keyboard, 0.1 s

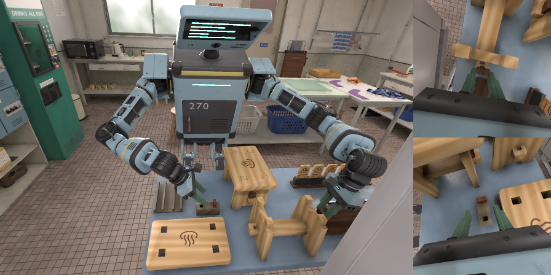R 10 582 541, 64 76 7, 11 1 -99, 50. L 415 540 450, -26 97 -2, -9 0 100, 27. Base. Camera 676, 2 51 86, 100 -4 0

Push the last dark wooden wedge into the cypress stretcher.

L> f1 x27
